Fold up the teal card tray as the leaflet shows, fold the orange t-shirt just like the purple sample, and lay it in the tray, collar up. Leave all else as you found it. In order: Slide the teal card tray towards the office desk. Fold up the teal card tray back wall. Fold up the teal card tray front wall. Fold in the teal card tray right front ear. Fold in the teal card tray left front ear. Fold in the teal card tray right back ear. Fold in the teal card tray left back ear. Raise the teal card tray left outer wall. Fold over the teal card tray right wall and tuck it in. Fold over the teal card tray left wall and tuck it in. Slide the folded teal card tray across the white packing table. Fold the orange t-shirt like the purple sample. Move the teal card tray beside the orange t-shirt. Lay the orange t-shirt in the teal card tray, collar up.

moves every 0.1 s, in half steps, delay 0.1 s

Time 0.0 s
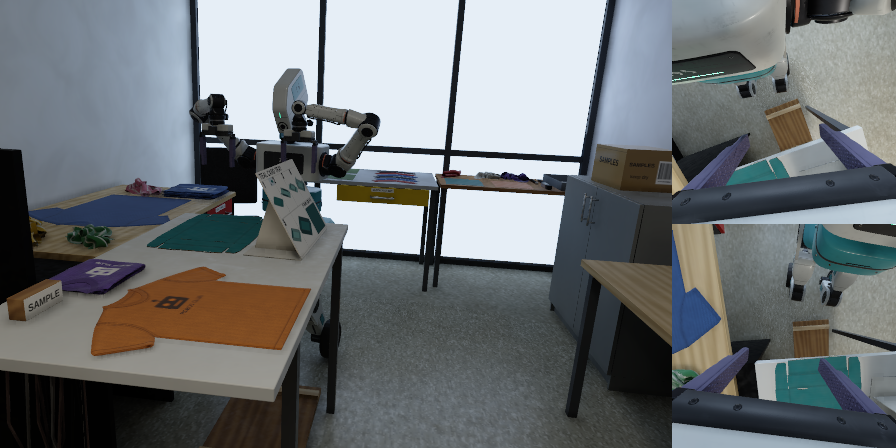C514 R377574773500600500594500466128e342520838 L464577774500600500594500466128e537524765

hold
L513500495503492504500
L532498486511480509500
L547498481517474512500
L549496480516472514500
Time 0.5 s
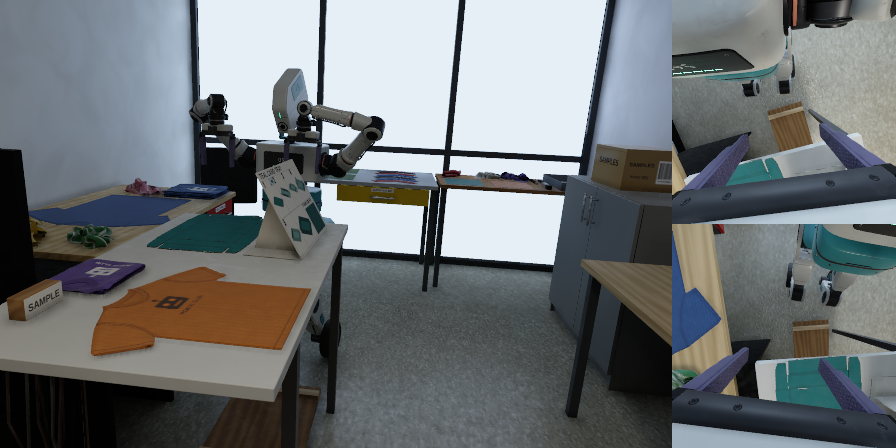C514 R377574773500600500594500466128e342520838 L468576772495600505597506475128e542527765

L547496480516472514500
L547496480517472512500e562548522
L547496480517472512500e557546525
L547496480515472512500
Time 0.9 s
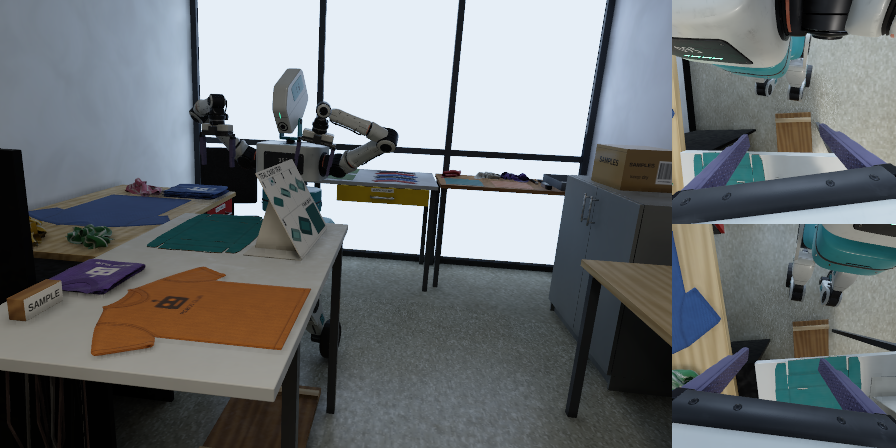C514 R377574772500600500594500466128e342520838 L479576767482597516598519498128e557539768

L547496480515472512500
L547496478516472514500
L545494477516472514500
L547496478517472512500
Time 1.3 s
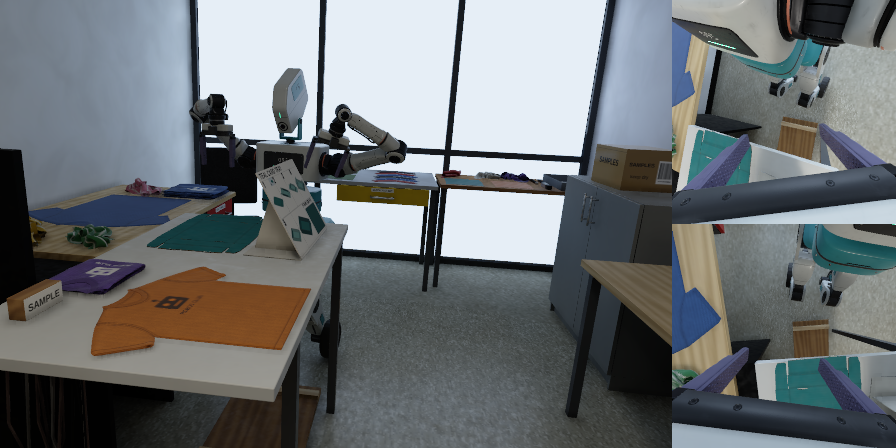C514 R377574772500600500594500466128e342520838 L489575762467592522593528523128e568551774

L545496477517472512500
L545494477517472512500
L545494477515472512500
L547494476515472512500
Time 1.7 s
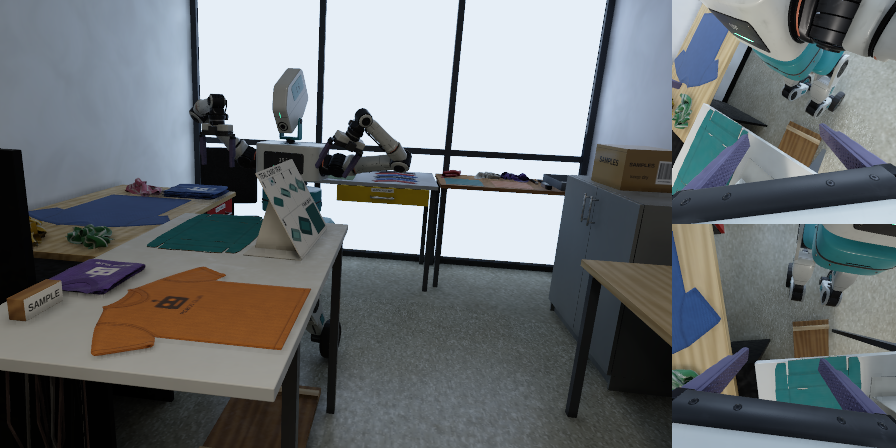C514 R377574772500600500594500466128e342520838 L500573757453584525582533546128e575561780

L547494476516472514500
L545494475516472514500
L545494475515472512500
L548494474515472512500
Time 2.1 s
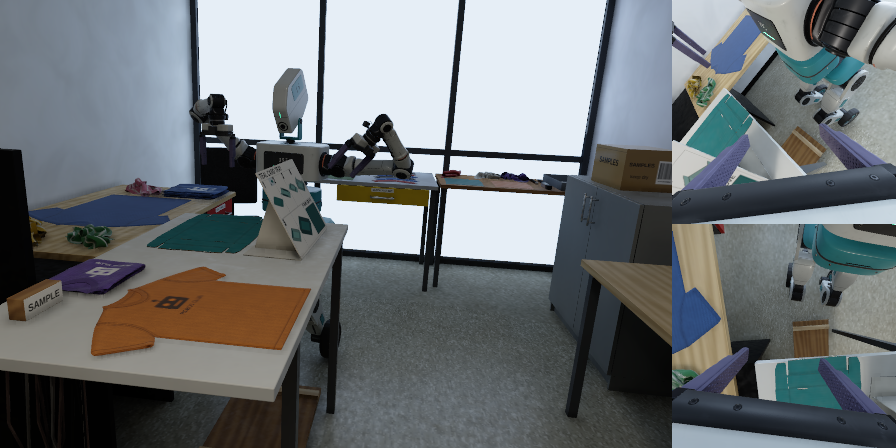C514 R377574772500600500594500466128e342520838 L510572752438576523566534567128e579569786

L531502457515474512500
L506514434515476512500
L490522418515476510500
L484526413513476510500
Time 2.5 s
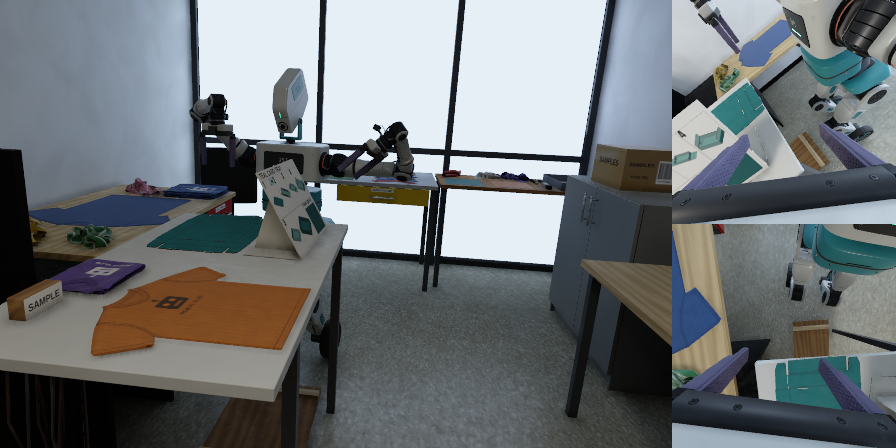C514 R377574772500600500594500466128e342520838 L515573741428567518548531582128e580572788

L484526413513476512500
L486524414513476512500
L486524414513474512500
L484524413513474512500
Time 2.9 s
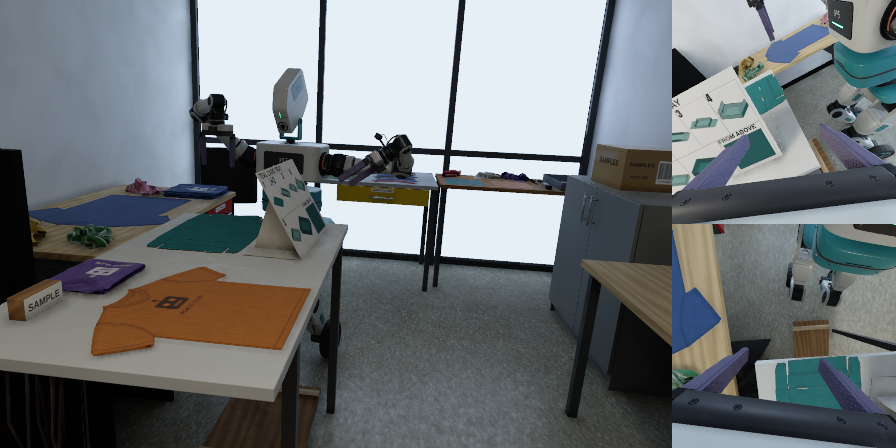C514 R377574772500600500594500466128e342520838 L512579721420558511530524592128e578569783

L487524412511476511500e480478467
L487524412511476511500e478476465
L487522412513474512500
L487524412513474512500
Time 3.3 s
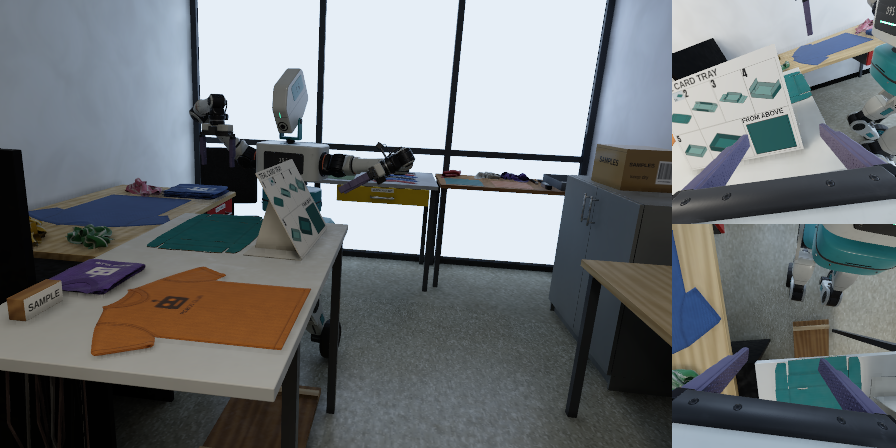C514 R377574772500600500594500466128e342520838 L509585702414550501511517598128e573565776

L487526412513476512500
L487524412513476512500
L487524410513474512500
L489524412513474512500
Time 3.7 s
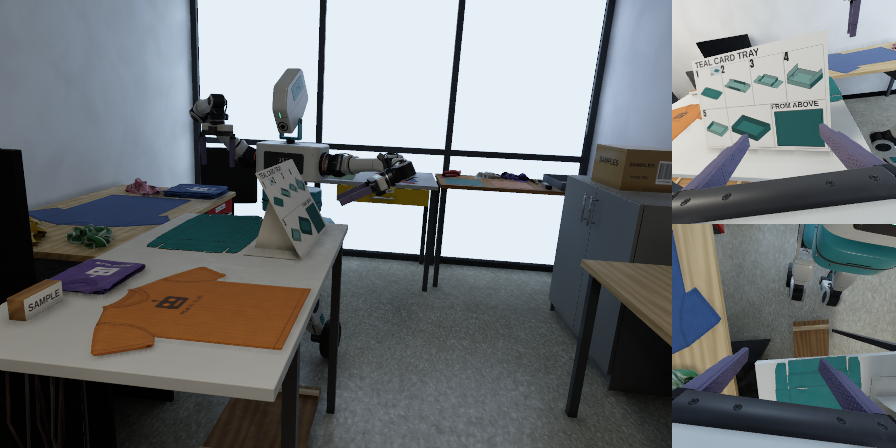C514 R377574772500600500594500466128e342520838 L507590683410543490492506599128e565564766

L492518435509482507500
L495508471504492502500
hold
hold
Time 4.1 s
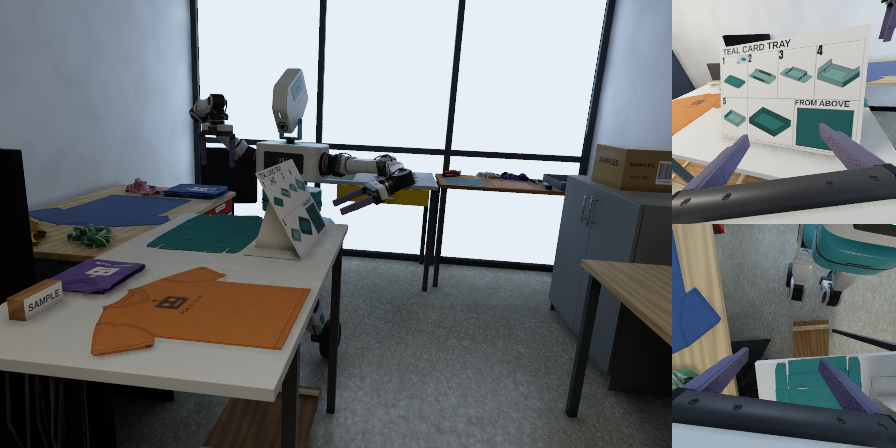C514 R377574772500600500594500466128e342520838 L505593672410540483481500598128e558565758

hold
R500496500 L500494500e500488502
R500484500e500484500 L500482500e500476502
R500468500e500468500 L498466500e500466500
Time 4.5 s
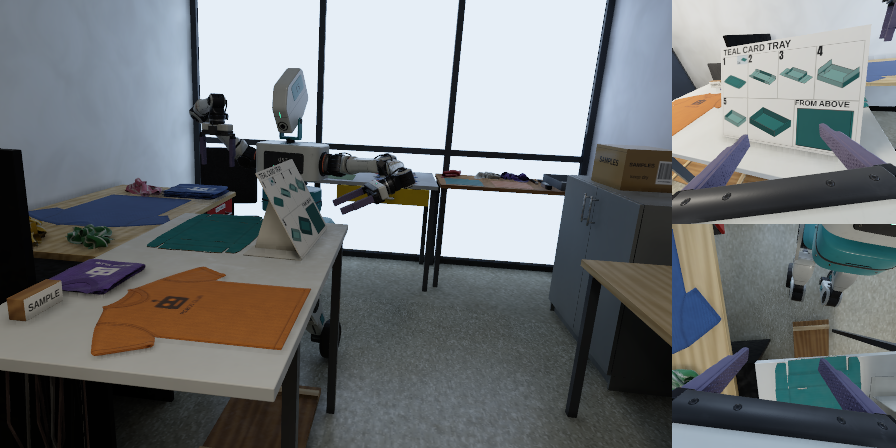C514 R377573772500600500594500466128e342520838 L505592672410540482481500598128e558564758

R500456500e500458500 L500456500e500458500
R500446500e502454500 L500448500e500454500
R500450500e502456500 L500450500e500456500
R500456500e502458500 L500456500e500458500
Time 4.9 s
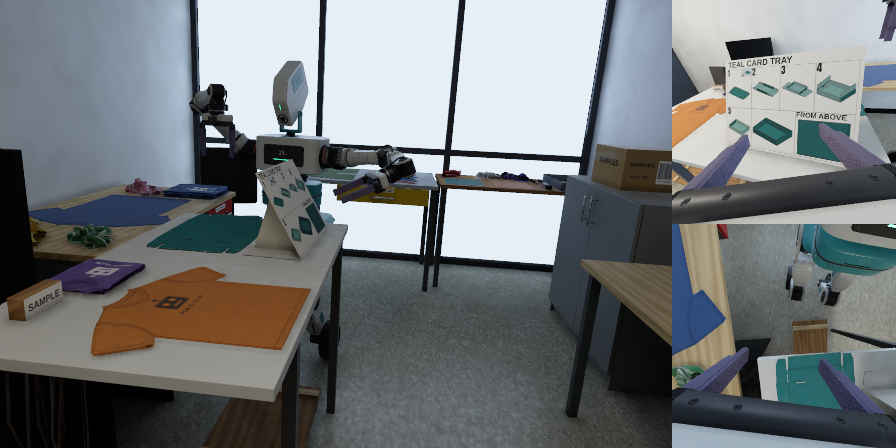C514 R377562772500600500594500466128e343511838 L505582672410540482481500598128e558556758

R500462500e500460500 L500462500e502460502
R500462500e500460500 L500460500e502460502
R500460500e500460500 L500460500e500460500
R500462500e498462500 L500462500e500460500
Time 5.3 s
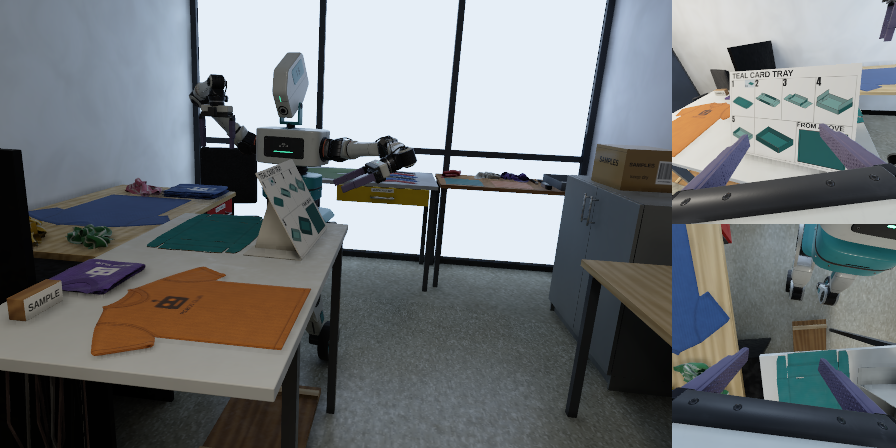C514 R377553772500600500594500466128e343502838 L505573672410540482481500598128e558546758

R500474500e496464502 L500474500e502464500
R500490500 L500490500e500478500
Le500496500
hold
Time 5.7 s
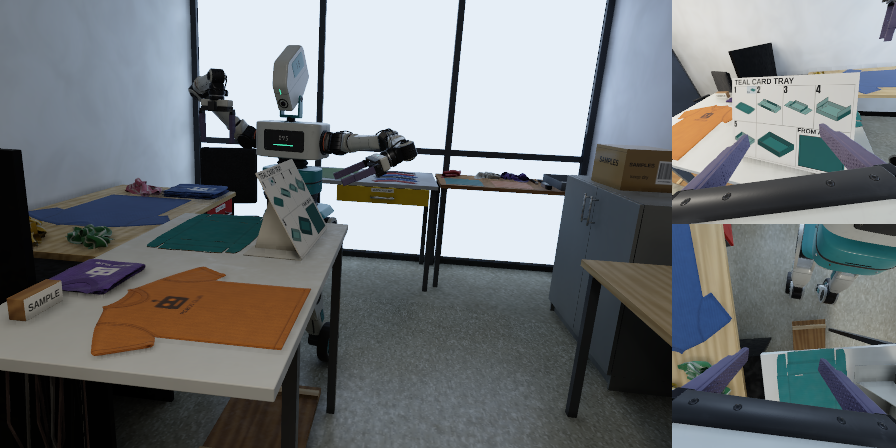C514 R377549773500600500594500466128e342495838 L505568672410540482481500598128e558539758

hold
L500498500
R500500500500502500500 L501498506
R498506502502512496500 L504498537498504496500
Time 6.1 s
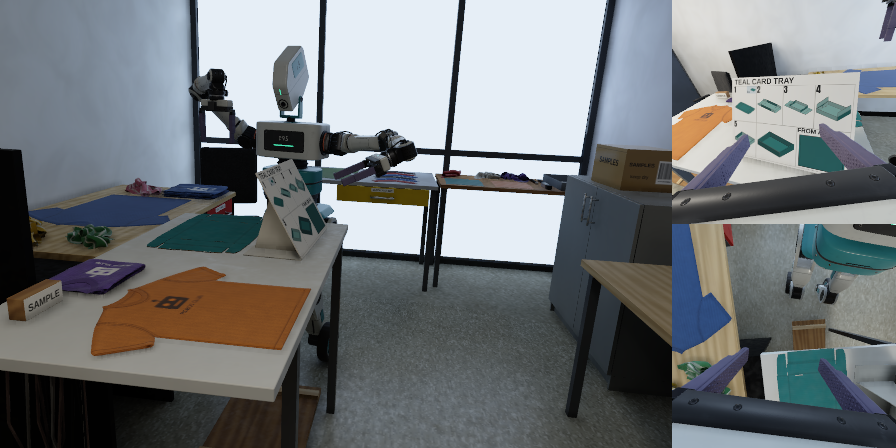C514 R377549772500600500594500465128e342495838 L505568672410540482481500598128e558540758

R498510504503522492500 L510496570499508490500
R498512504503528490500 L512492586499508488500
R496512503505530489500 L511492588499508488500
R496512502505528489500 L512494586500510486500
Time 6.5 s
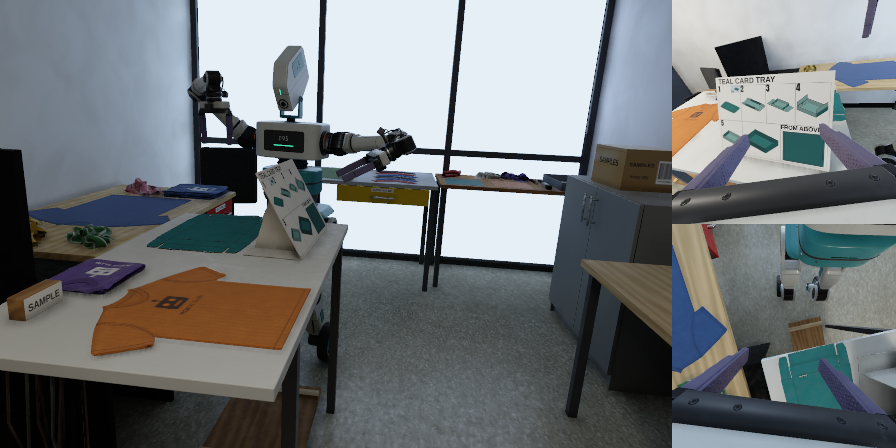C514 R376551773506600502586496450128e341496838 L507567687412546486485502599128e568539769

R498512502505528491500 L512496586500512486500
R498512504505528491500e493504511 L512494586499512488500
R496512503503528490500e492504513 L514494586499510488500
R496512502503528490500 L514494586499510488500
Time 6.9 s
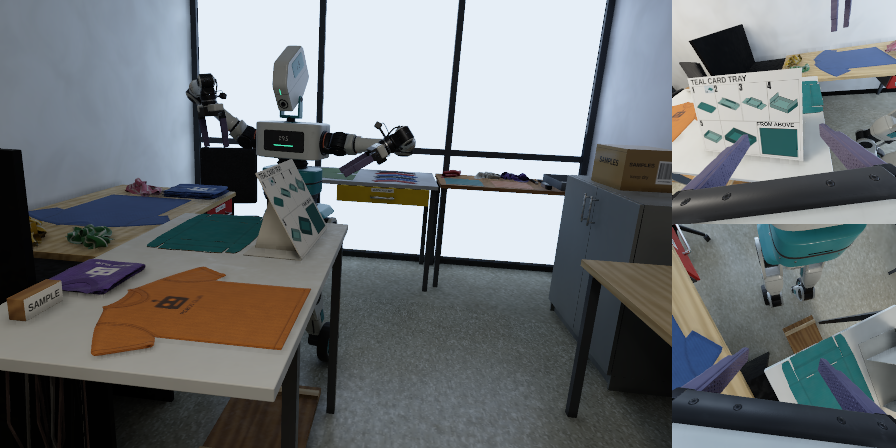C514 R376554774515599504573492432128e338498840 L510566706417555492493504600128e577545782

R496512502505528491500 L512494586501510488500
R498512502505528491500 L512494586501512488500
R498512502503528490500e479524508 L512494586500512486500
R496512502503528490500e477526507 L512494586500510486500e507534529
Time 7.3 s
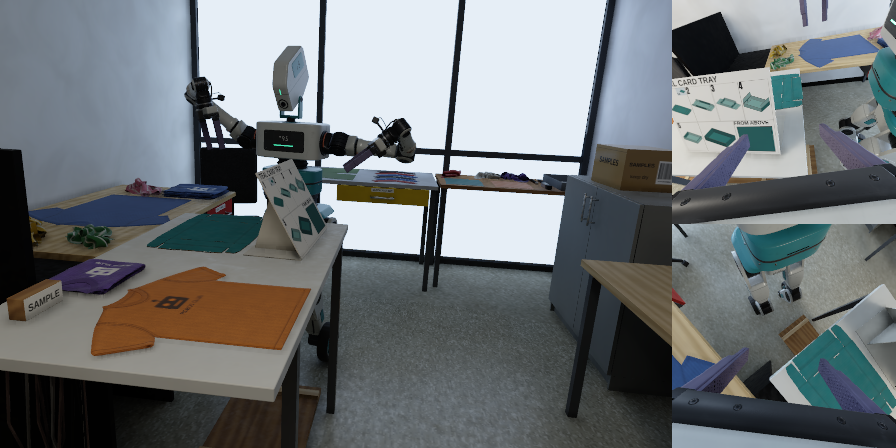C514 R375556774523597503555490417128e336501842 L513565725422562497500505600128e581553793

R496512502505528491500 L508494584501510488500e503534525
R498512502505528491500 L491496571501512488500
R498512500503528490500e484520512 L469498555502512486500
R494512499503528490500e480528512 L443500539500512486500
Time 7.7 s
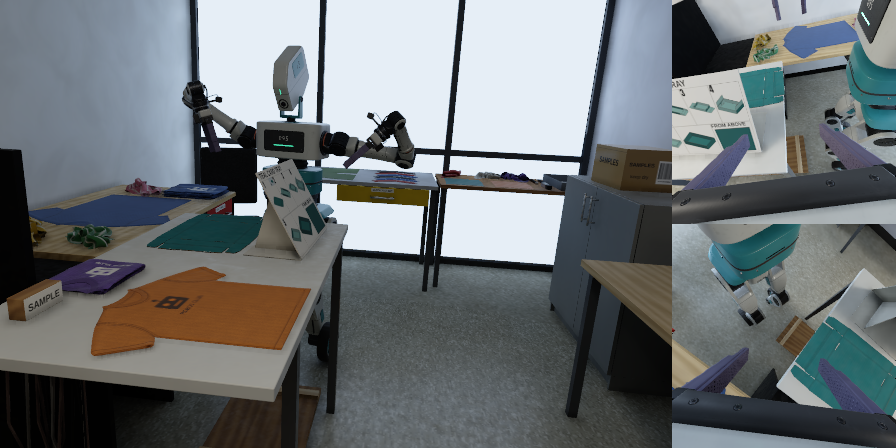C514 R374559774530595501535489407128e332505844 L512564741429570501508506600128e582559798

R494512501505526491500e482524512 L428500528500512486500
R496512502505526491500 L423502523500512486500
R498512500505528491500 L421502523499512488500
R496512500503528490500 L421502523499510488500
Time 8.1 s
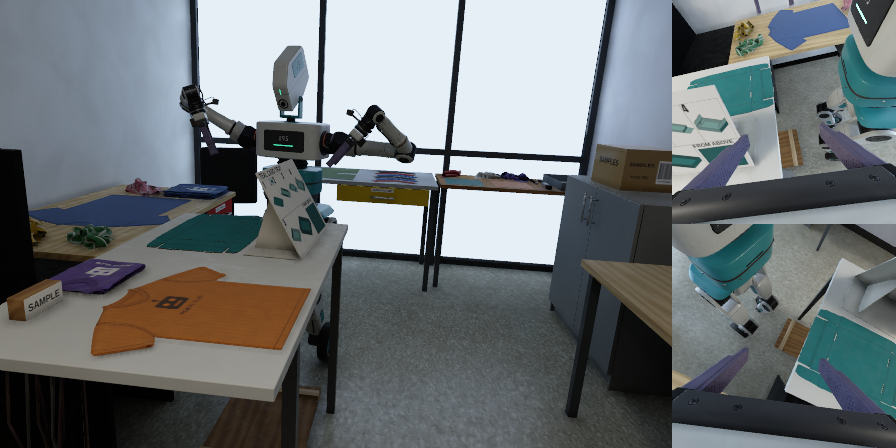C514 R373562774537593497514491401128e328510847 L496564748438578507517505598128e581552792

R496510500503528490500 L421502523500510486500
R496510500505528491500e484528516 L423502523500510486500
R496512500505528491500 L423500521499510488500
R494512499503528490500 L423502521499510488500e450430446
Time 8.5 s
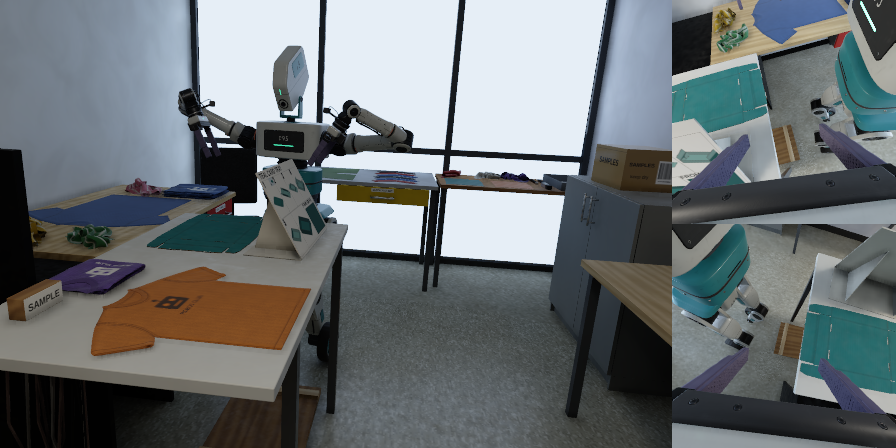C514 R372564774542590491491494401128e325515851 L479565753448585511525503597128e575539780

R494510499503528490500 L423502523499510488500e444428449
R494512501505528491500 L423500523497510488500e434430450
R496512500505526491500 L429500520497510488500e431440453
R498506500503516494500e493518511 L456500511499506494500e455466474
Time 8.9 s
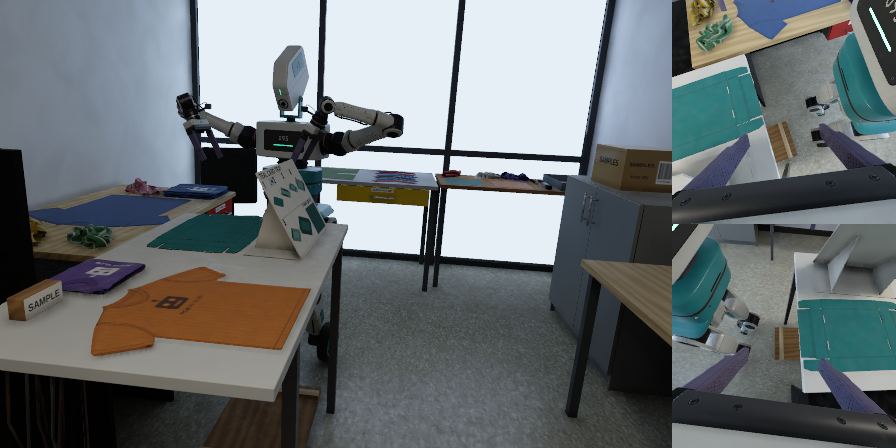C514 R371567774546587485470499405128e323519856 L462565757459590514533501594128e562523768

L486500502
hold
hold
hold
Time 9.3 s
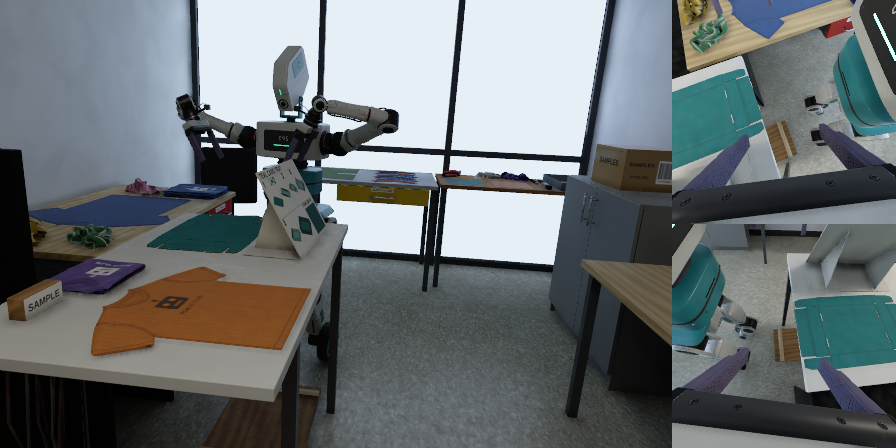C514 R371567774547587483465500406128e322521858 L458565758460591514534500594128e557519764

hold
B500500498
B500500491
B500500482
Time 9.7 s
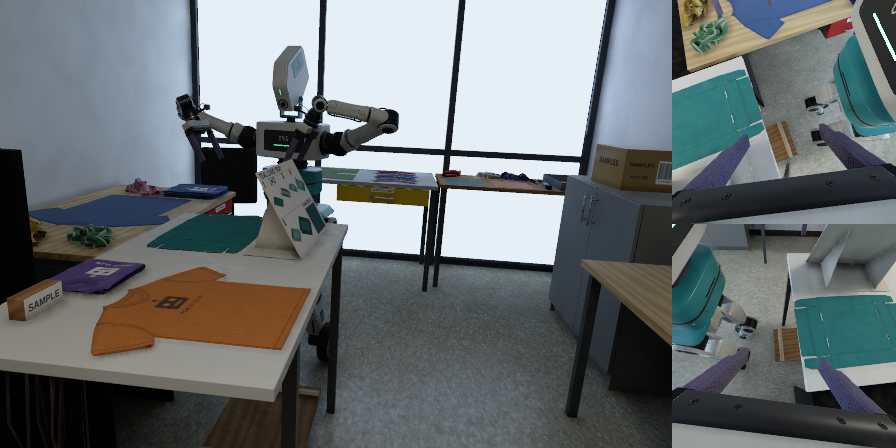C514 R371567775547587483465500406128e322521858 L458565758460591515535500594128e557519764

B500500472
L498500502 B500500463
R498500502 B500500455
B500500447
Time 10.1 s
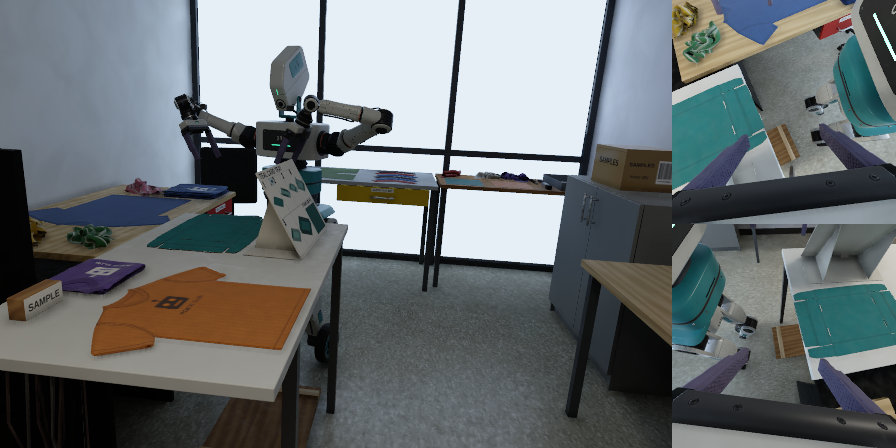C514 R364567783545587478456500410128e323521869 L449565759462591518544500590128e549519756

B500500440
B500500434
B500500429
L498500500 B500500426
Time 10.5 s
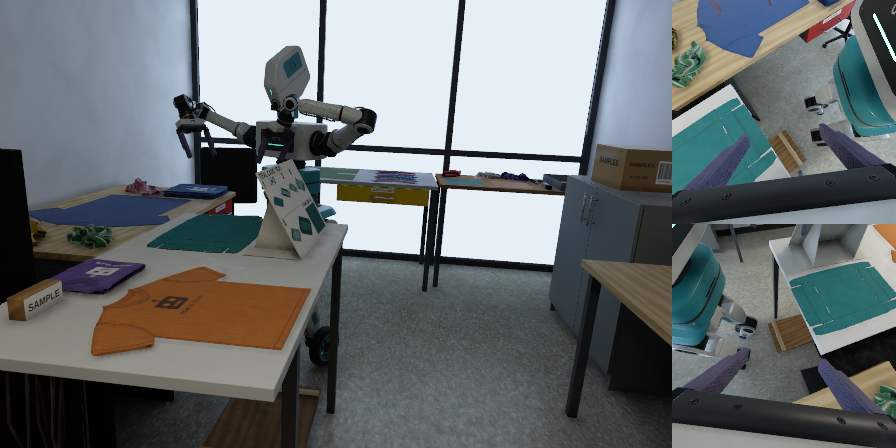C514 R353567802540587470440500420128e329521893 L431565762466591525560500580128e531519741

L498500500500502500500 B500500423
L500500500 B500500421
R500500502 L500500500500500500500 B500500421
B500500422
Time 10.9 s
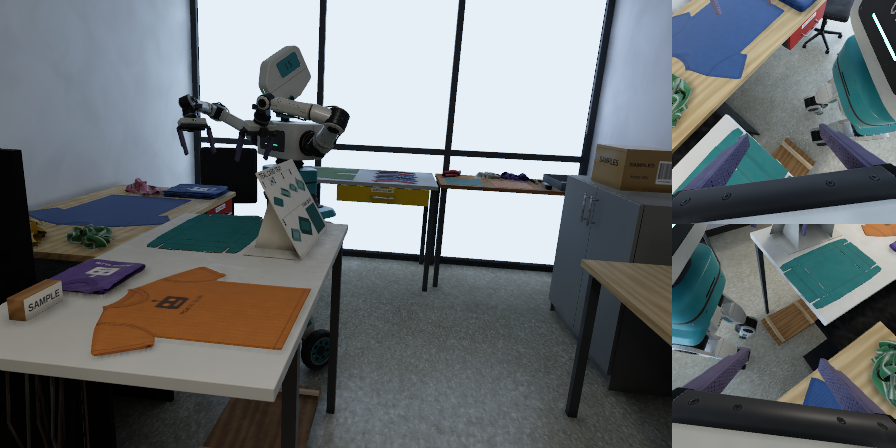C514 R344567828532587461422500437128e343521921 L411565770474591533578500562128e503519726

B500500424
B500500427
L502500500 B500500431
B500500436
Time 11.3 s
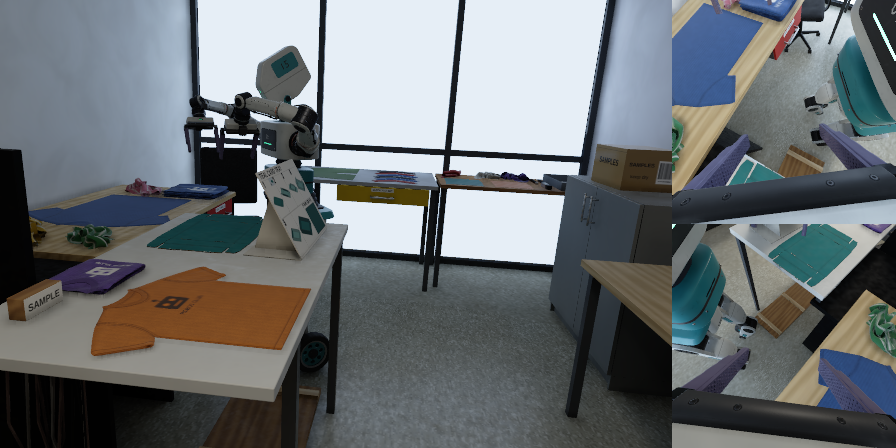C514 R342567854522587455410500456128e363522946 L393565782482591538590500543128e472519718

R500500498 B500500443
R500500498500500500500 B500500450
B500500458
B500500466
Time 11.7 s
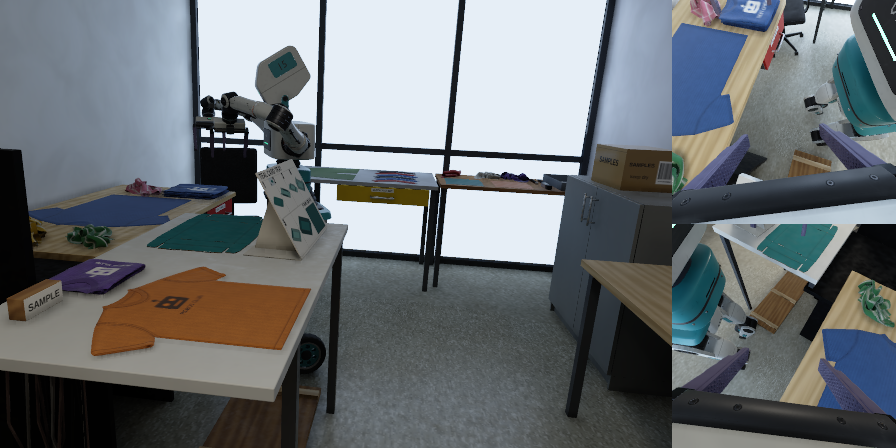C514 R345567873514587452404500472128e382521961 L383565794489591541596500527128e448519718

R500500498 L500500498 B500500475
B500500485
L500500498
B507500500
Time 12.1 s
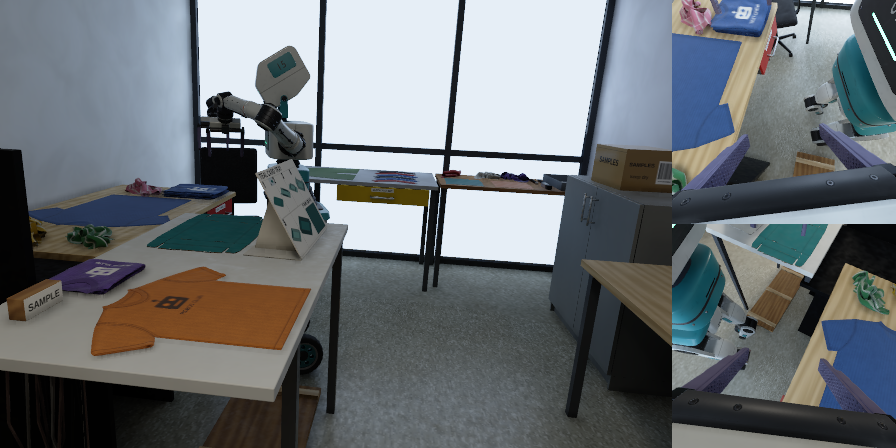C514 R347567881511587451402500479128e391521967 L380565799491591541598500520128e438519718

B519500500
B532500500
R494504499 B543500500
B552500500
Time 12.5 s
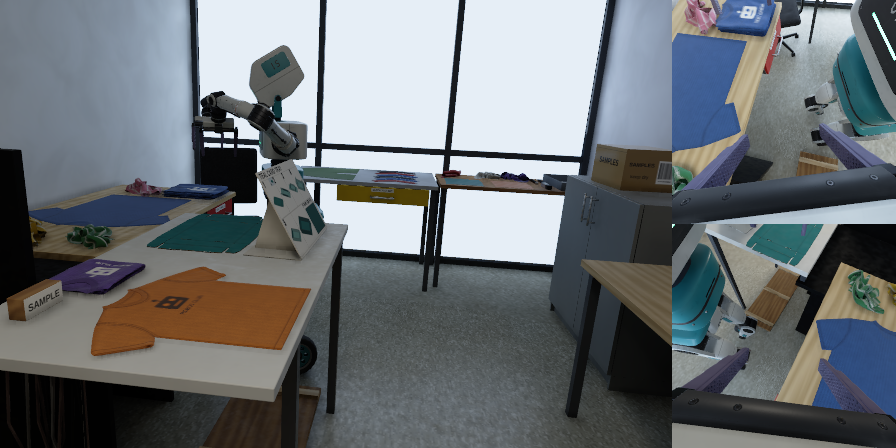C514 R337567878510587451402500479128e384521965 L370565796491591541598500521128e431519717

B558500500
B561500501
B561500501
B558500500
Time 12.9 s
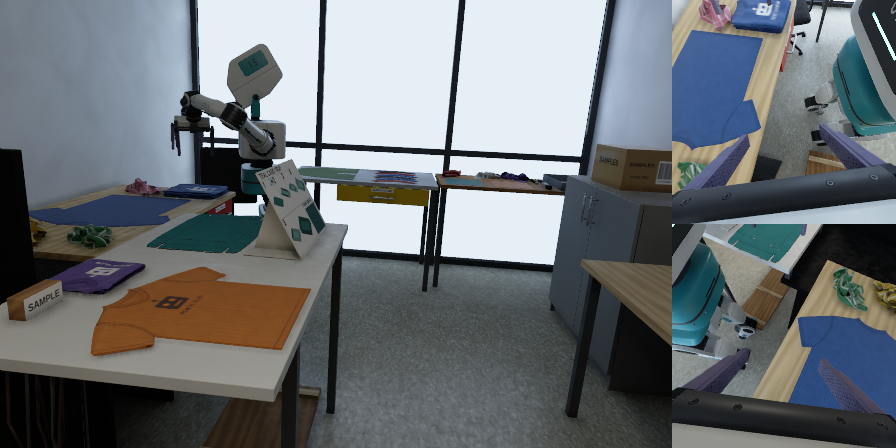C514 R311568873511587451402500479128e359521960 L345565791491591541598500521128e406519712

B552500500
B543500500
B532500500
B520500500
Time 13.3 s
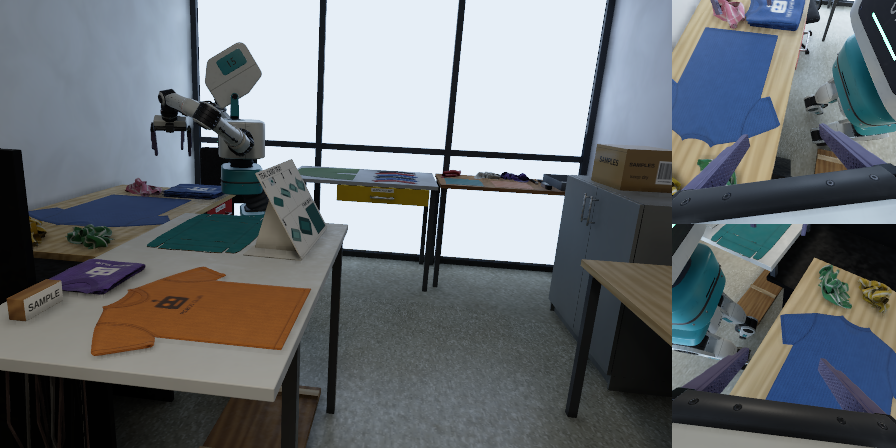C514 R290568868511587451402500479128e336521955 L323566786491591541598500521128e383519706

R502498500 B508500501
B501500504
B499500511
B499500520
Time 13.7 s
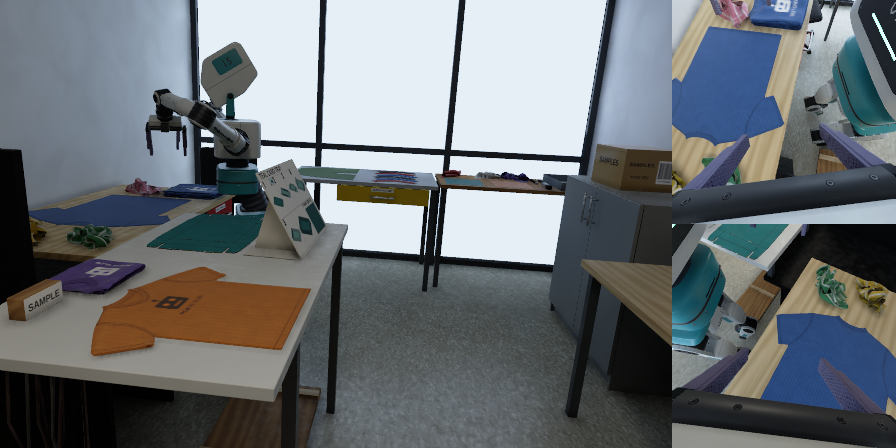C514 R286567866511587451403500478128e330521953 L321565785491591541598500522128e379519705

L500500498500498500500 B500500528
R500500498 B501500536
B501500543
B500500550
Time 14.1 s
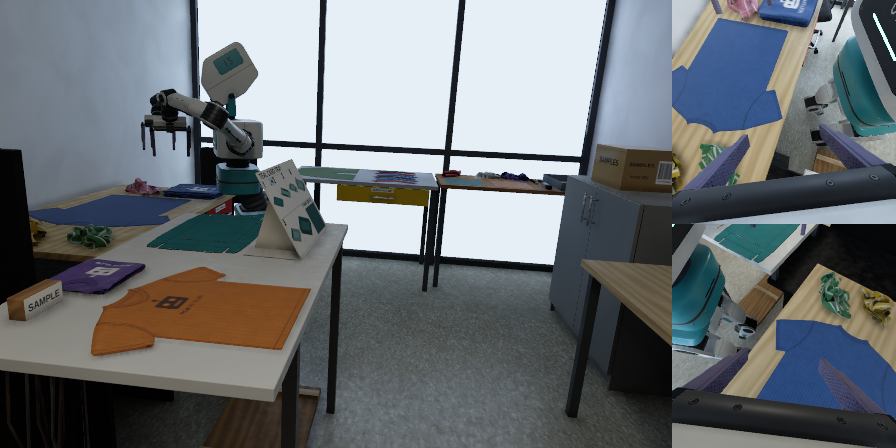C514 R284568855516587453405500468128e321521947 L326565778486591540595500532128e390519704

R500500498 B500500556
B500500562
L500500498 B500500567
B500500571
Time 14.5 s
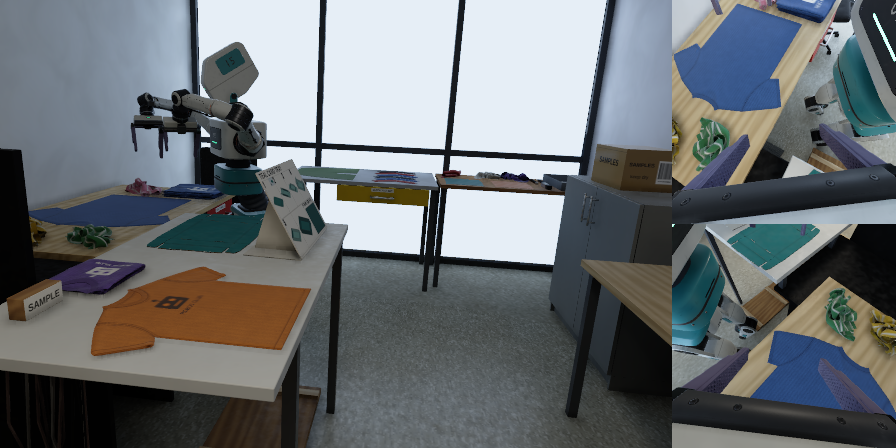C514 R282568835524587456412500452128e303521933 L338565766479591537588500548128e413519705

B500500574
B500500577
B500500580
B500500581
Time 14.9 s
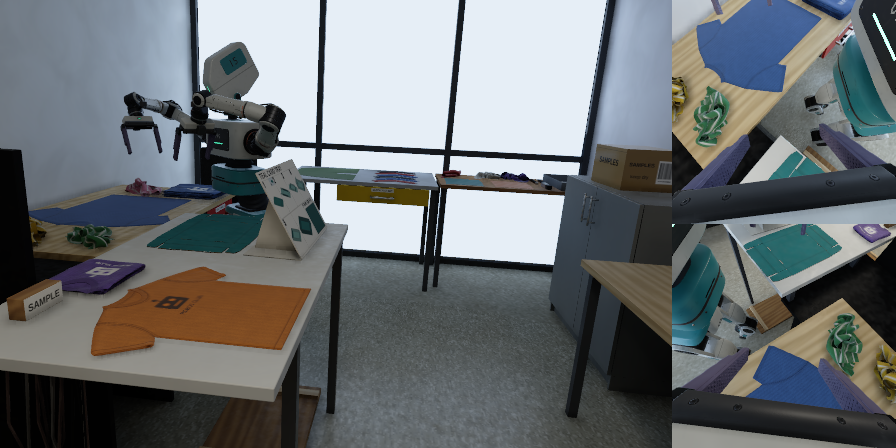C514 R286568808534587463426500433128e283521909 L356565754471591531574500567128e442519713

B500500581
B500500580
B500500579
B500500576
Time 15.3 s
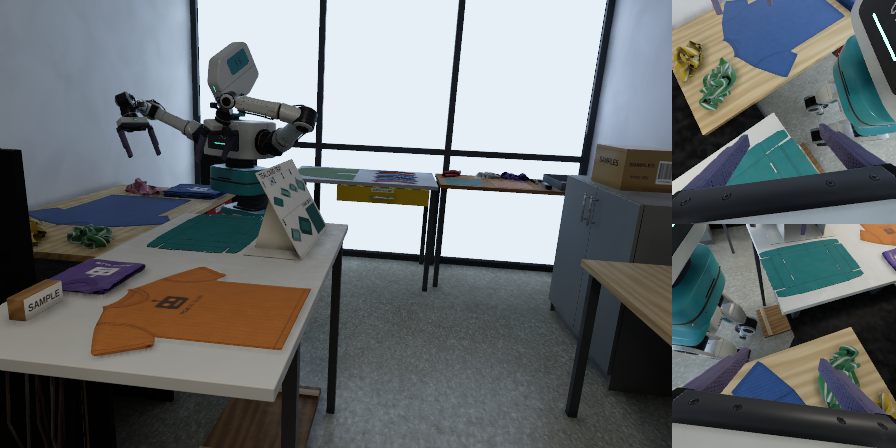C514 R296568782542587473445500416128e269521878 L377565747464591523555500584128e472519728

B500500573
B500500570
B500500565
B500500560
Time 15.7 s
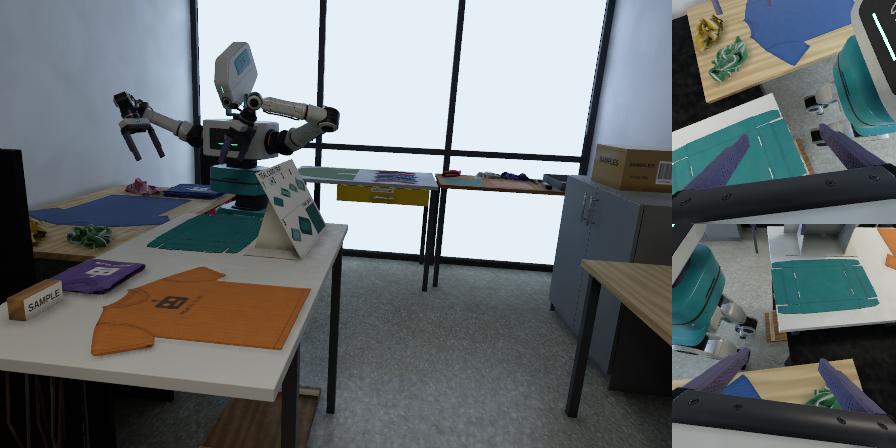C514 R311568761547587483465500406128e263521848 L398565745460591515535500594128e495519748

B500500554
B500500547
B500500540
B500500533
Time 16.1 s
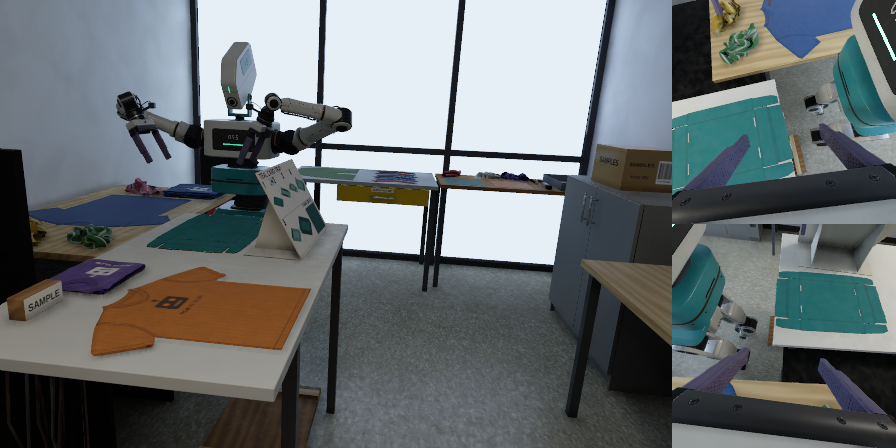C514 R324568749549587491480500402128e262521826 L412565747458591508519500598128e508519766

R498500502 L498500500 B500500525
B500500517
B500500509
hold
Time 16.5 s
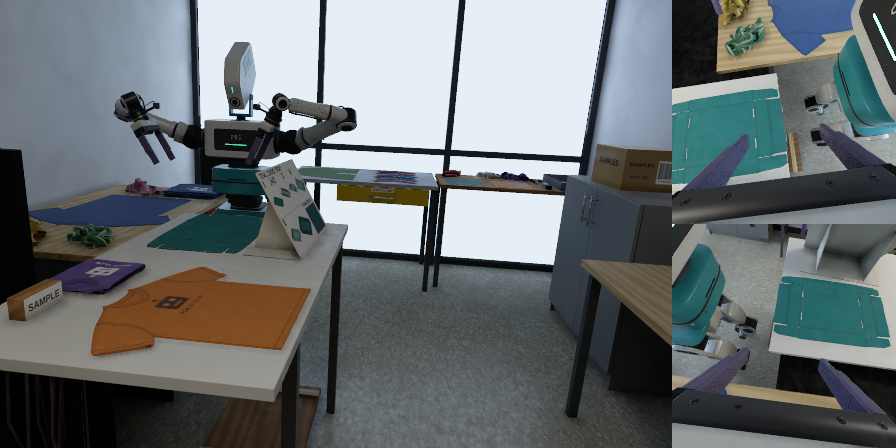C514 R330568744549587494487500401128e264521815 L418565748458591505513500599128e513519776

hold
hold
hold
hold
L489522476500500498460
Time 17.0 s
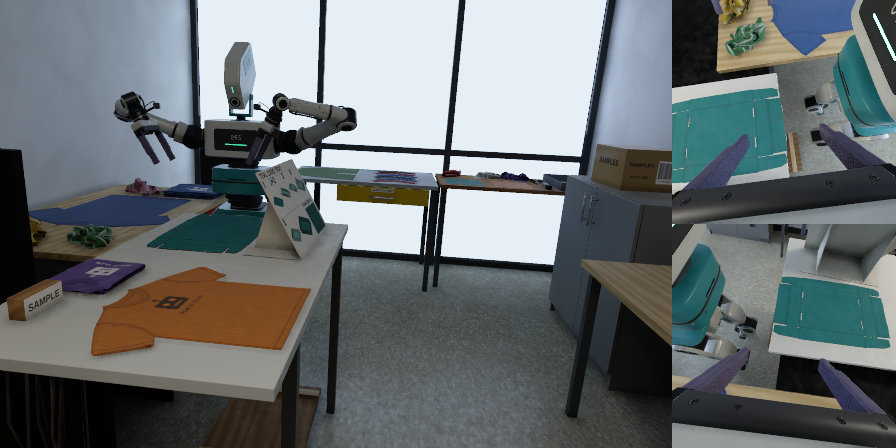C514 R330568744550587494487500401128e264521815 L419565748458591505513500599128e513519776

L479544455500500498460
L476552447500500498460
L476550447498498498500
L476550447498498498465
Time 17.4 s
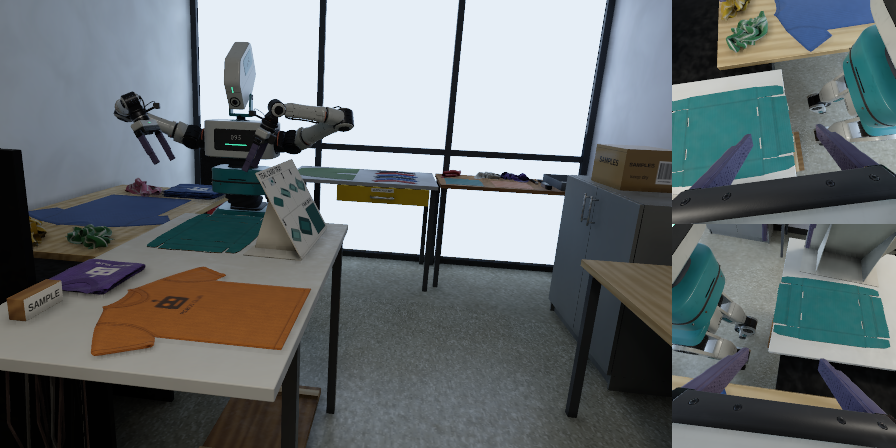C514 R330568744550587494487500401128e264521815 L415573740459591506513499599105e509520770

L476550447498500498500e464502463
L476550447498500498500e464502465
L476550447498498498500
L476552447498498498500
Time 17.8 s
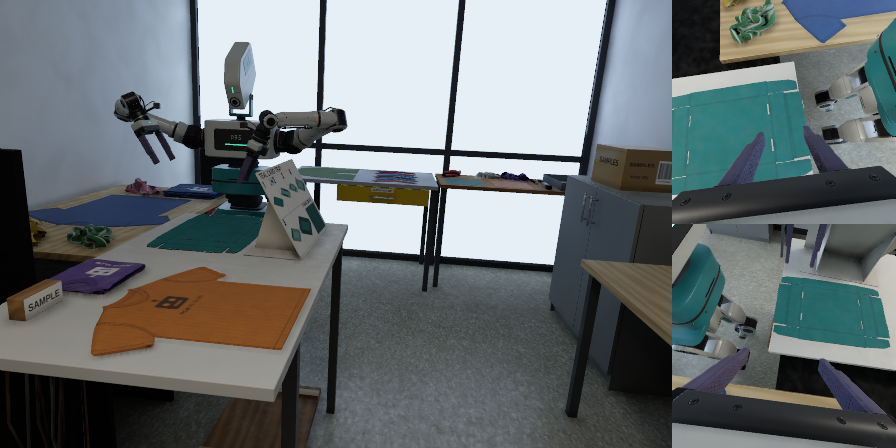C514 R330568744549587494487500401128e264521815 L410584728461592506512499599070e501521762

L476550447498500498500
L476550447498500498500
L476550449498498498500
L476550449498498498500
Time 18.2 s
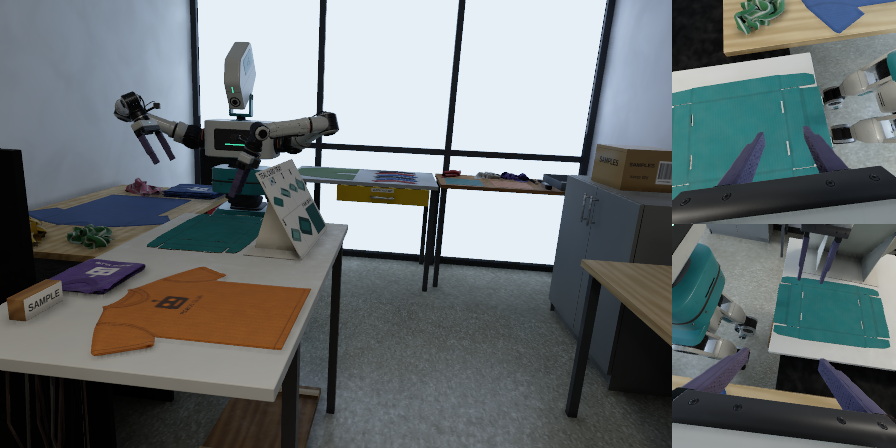C514 R330568744549587494487500401128e264521815 L404596717463593505512499599070e492525753

L478552449498500498500
L479554455498500498500
L483556462e462522479
L486560468
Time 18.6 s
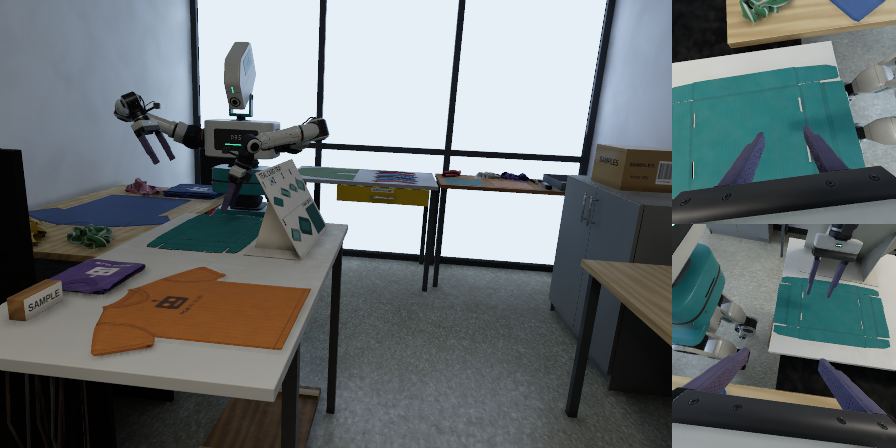C514 R330568744549587494487500401128e264521815 L399607706465594505512499599070e482531746

L489560474498498498500
L495542487
L498518496498500500500
L500506500
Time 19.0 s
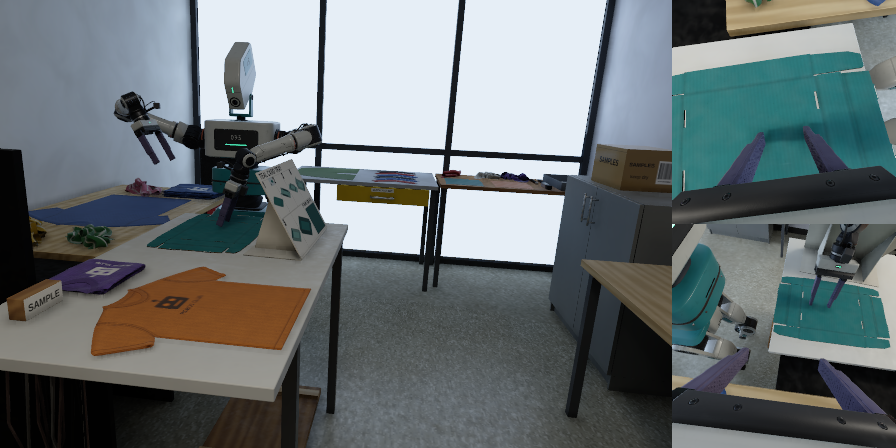C514 R330568744550587494487500401128e264521815 L397619701466594505511499599070e476536743

L500506500
L500508500
L500508500
hold
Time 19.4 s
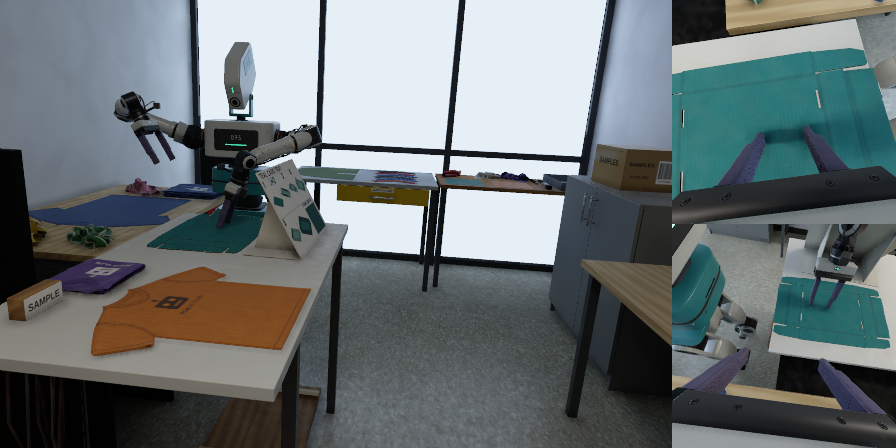C514 R330568744550587494487500401128e264521815 L397621700466594504512500599070e476537743

hold
hold
R492520499499500494460
R484538500499500488460 L498504502
R482546502500500486460 L493506509
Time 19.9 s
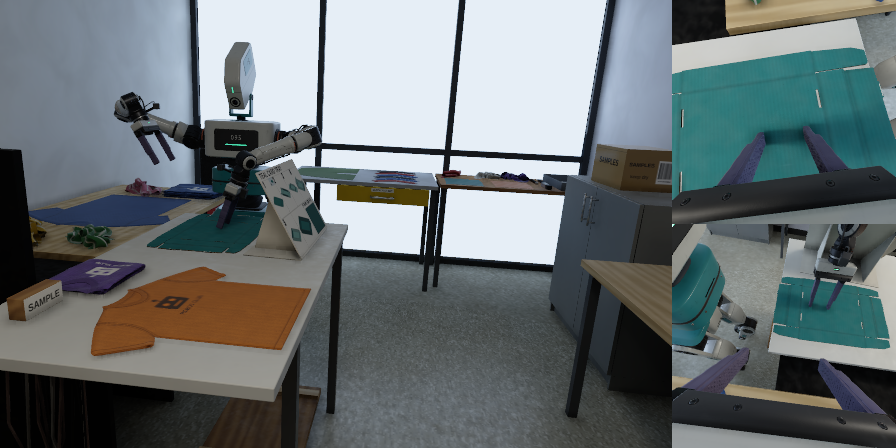C514 R330569744551586493487500401128e263523815 L397621700466594504512500599070e476537743

R484546500497500488500 L485506520
R482546500497500488460 L476506533
R480544500497500488460 L471506541
R480544500497500488460 L469506543
